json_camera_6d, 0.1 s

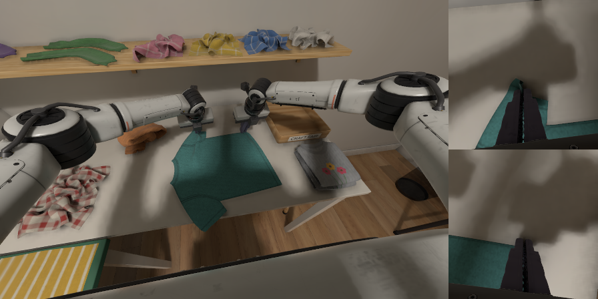R 90 -93 705, -9 33 94, 97 -19 16, 3. L -125 -91 701, -12 21 97, 97 -19 16, 3. Base. Head -9 51. Camera 1285, 0 -63 -77
{"right": {"position": [0.090, -0.093, 0.705], "rotation": [-0.235, -0.923, 0.305, 0.968, -0.194, 0.159], "gripper": 0.003}, "left": {"position": [-0.125, -0.091, 0.701], "rotation": [-0.220, -0.960, 0.175, 0.968, -0.193, 0.162], "gripper": 0.003}, "base": [0.000, 0.000, 0.000], "head": [-0.154, 0.887]}

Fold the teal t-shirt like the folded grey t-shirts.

{"right": {"position": [0.090, -0.096, 0.697], "rotation": [-0.233, -0.931, 0.282, 0.968, -0.193, 0.161], "gripper": 0.001}, "left": {"position": [-0.124, -0.098, 0.686], "rotation": [-0.220, -0.963, 0.157, 0.968, -0.195, 0.158], "gripper": 0.001}, "base": [0.000, 0.000, 0.000], "head": [-0.154, 0.887]}
